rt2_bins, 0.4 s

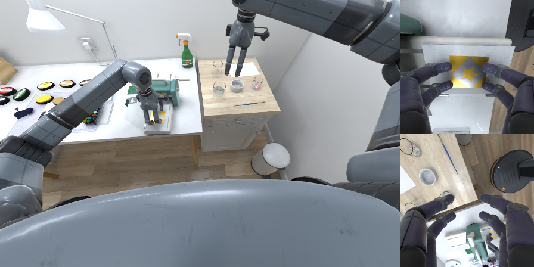R 650 -200 1178, 0 0 -100, -94 34 0, 54, tips 22 -37 176, 22 36 176, -22 36 176, -22 -37 176. L 581 198 951, 0 0 -100, -100 5 0, 58, tips 22 38 162, 22 -39 163, -22 -40 163, -22 42 164. Camera 115 -5 1561, 48 -4 -88, -8 -100 0

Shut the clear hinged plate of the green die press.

0 128 128 128 128 128 128 163 128 128 128 128 128 128 128 128 128 128 128 128 128 129 152 128 127 143 161 128 128 128 128 130 127 128 130 127 128 124 126
